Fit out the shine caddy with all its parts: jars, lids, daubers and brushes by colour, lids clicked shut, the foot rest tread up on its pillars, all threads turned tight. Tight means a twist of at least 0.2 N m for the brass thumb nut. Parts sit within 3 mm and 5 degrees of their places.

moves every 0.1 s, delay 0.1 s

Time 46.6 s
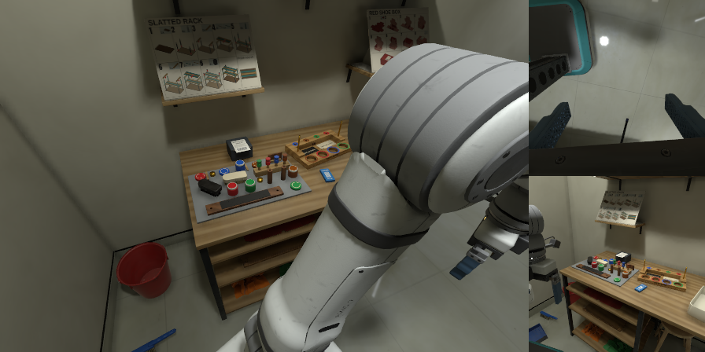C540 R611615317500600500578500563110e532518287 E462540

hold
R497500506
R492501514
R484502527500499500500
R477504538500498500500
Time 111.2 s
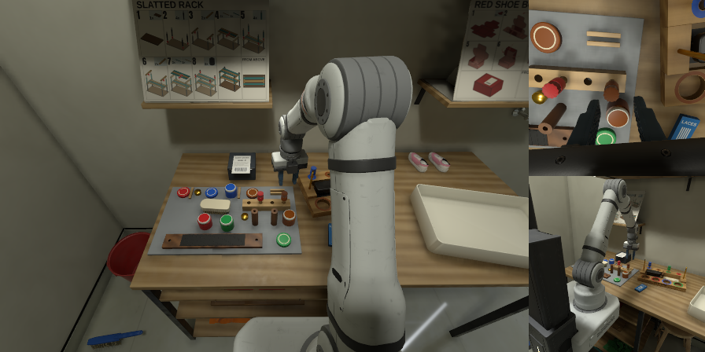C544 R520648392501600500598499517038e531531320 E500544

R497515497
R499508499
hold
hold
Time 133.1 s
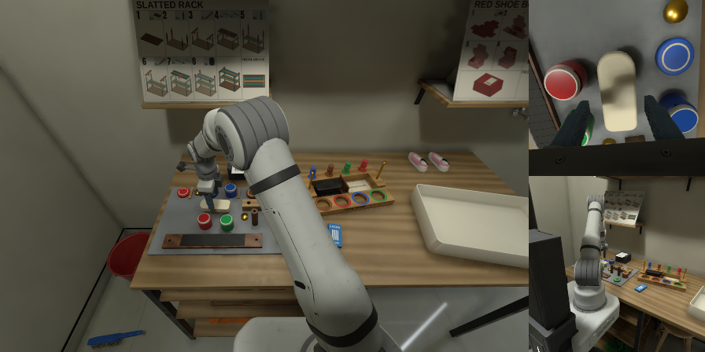C544 R453664387501600500507500600062e495549326 E500544

R500516500
R500511500
R500506500
hold
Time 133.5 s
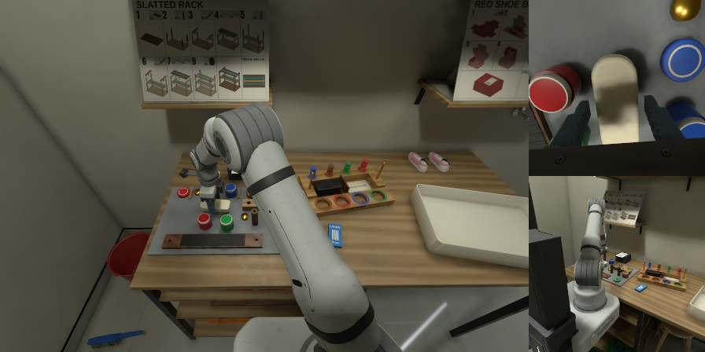C544 R454671387501600500507500600062e494552328 E500544

hold
R500499500500500500474
hold
hold
hold
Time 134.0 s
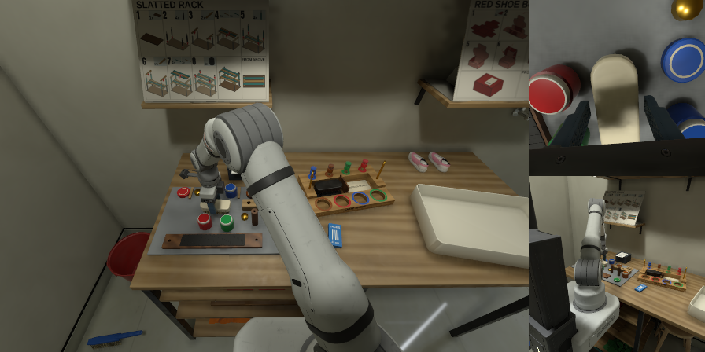C544 R454671387501600500507500600058e494552329 E500544

hold
hold
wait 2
R500491500
R502480500500501500500
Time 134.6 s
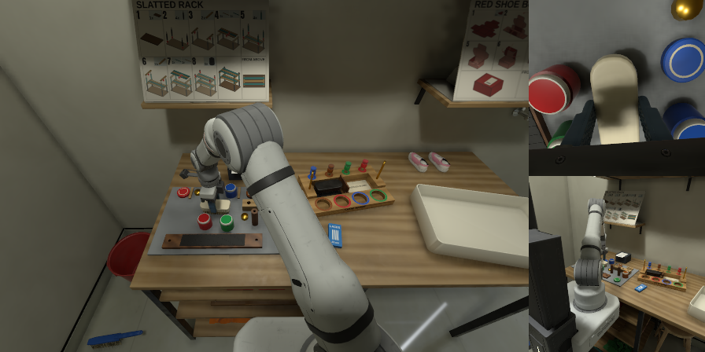C544 R454671387501600500507500600047e494552329 E500544

R510465501500504500500
R520457503500507500500
R531455507500512500500
R540460509500516500500
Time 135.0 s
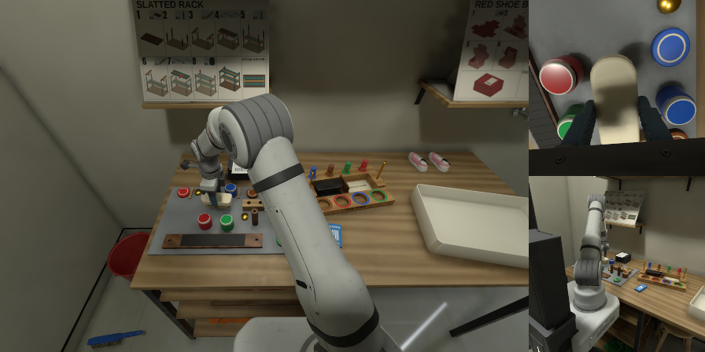C544 R457660387500600500511500599047e499546325 E500544

R547467510500521500500
R551472510500525500500
R554478511499528500500
R555481512499530500500
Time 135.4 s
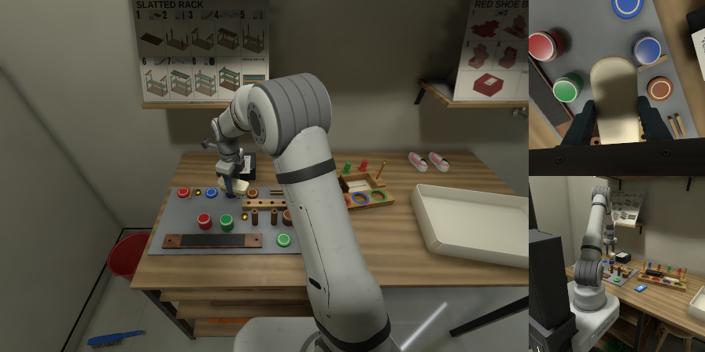C544 R475646391500600500538500592047e510537321 E500544

R556484512500532500500
R556486512500534499500
R556488512500535499500
R557490512500536499500
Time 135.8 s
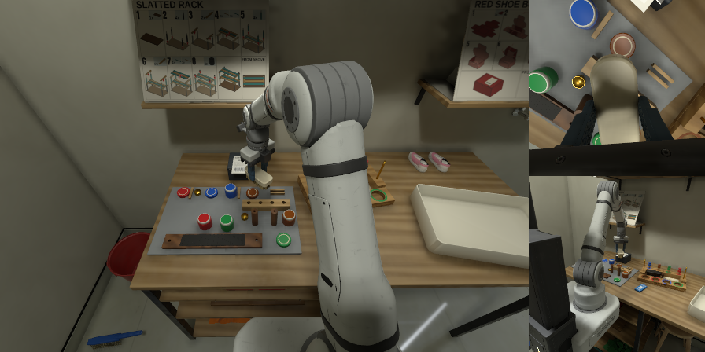C544 R497639396500600500574500567047e521533320 E500544

R557491512500537500500
R557491512500538500500
R557492512500539500500
R557493512500539499500
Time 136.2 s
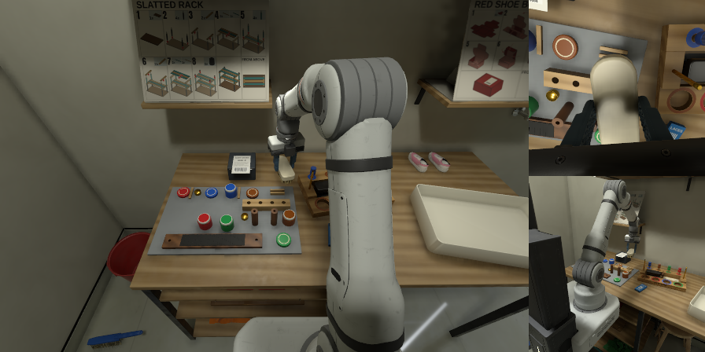C544 R520635402500600500598500521047e531532321 E500544

R557494512500539499500
R557496512500538499500
R558498513500537500500
R558499512500537500500
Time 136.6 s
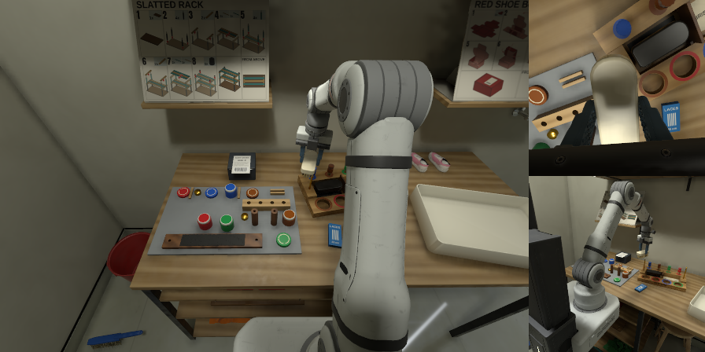C544 R543633407500600500594500467047e541534323 E500544

R558501512500536500500
R557505512500534499500
R557509512500532499500
R556513512500529499500
